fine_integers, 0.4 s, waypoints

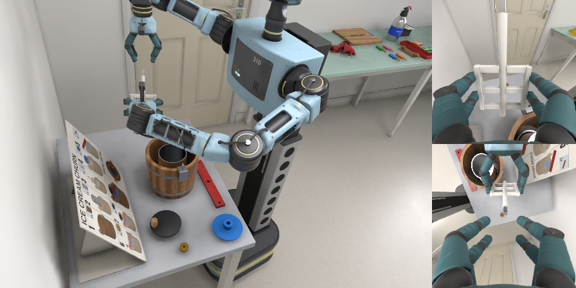R 413 -202 427, 3 6 -100, 91 -42 0, 42, tips 18 -29 131, 19 29 131, -19 29 131, -19 -29 131. L 447 -130 283, -38 -81 -44, -91 42 0, 81, tips 19 46 131, 19 -51 132, -19 -51 131, -19 47 131. Base. Camera 797 737 952, -47 -59 -66, -84 53 12
41338,-20199,42696,-26131,-16680,-886,4187,1848,-2938,13116,1857,2869,13127,-1857,2889,13122,-1857,-2906,13146,44731,-12976,28337,11282,-17740,7030,8097,1860,4622,13075,1857,-5095,13155,-1857,-5082,13119,-1857,4650,13148,0,0,0

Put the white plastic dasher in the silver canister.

41466,-20052,42157,-26124,-16688,-886,3210,1848,-2438,13116,1857,2369,13127,-1857,2389,13122,-1857,-2306,13146,44731,-12971,28341,11227,-17901,7055,6599,1858,1687,12626,1857,-416,12359,-1857,-314,12216,-1857,314,12246,91,36,5
